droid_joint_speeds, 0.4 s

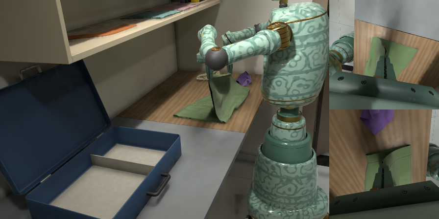R joints 66 52 -74 122 110 -114 16, 377 -214 141, -4 0 -100, -100 1 4, 3. L joints 84 55 -73 128 134 -124 25, 370 222 251, -3 0 -100, 100 -1 -3, 3. Torso joints 347. Base. Camera -102 1703 748, 41 -82 -39, -91 -41 -9

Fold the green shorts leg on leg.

[-0.02, -0.19, -0.02, -0.51, 0.15, -0.02, -0.29, 1.00, -0.19, -0.40, -0.01, -0.85, -0.20, -0.02, -0.47, 0.95, 0.000, 0.000, 0.000, 0.000]
